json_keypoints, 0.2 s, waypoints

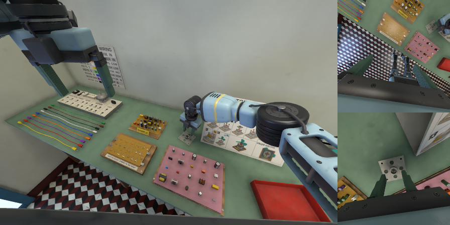R 581 -103 61, -1 -1 -100, -63 -78 1, 42. L 377 212 464, 0 0 -100, 0 -100 0, 110. Base. Head 2 42. Camera 145 3 607, 74 3 -67, 3 -100 0
{"right": {"points": [581.7, -102.1, 181.3, 600.2, -78.5, 61.0, 561.1, -127.0, 61.6]}, "left": {"points": [377.0, 212.1, 583.5, 377.1, 146.9, 463.6, 376.9, 276.9, 463.4]}, "base": [0.0, 0.0, 0.000], "head": [0.034, 0.734]}

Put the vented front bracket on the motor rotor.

{"right": {"points": [581.6, -102.1, 175.3, 600.2, -78.5, 55.0, 561.1, -127.0, 55.6]}, "left": {"points": [377.0, 212.1, 583.3, 377.0, 146.9, 463.4, 376.8, 276.9, 463.2]}, "base": [-0.3, -0.2, 0.000]}
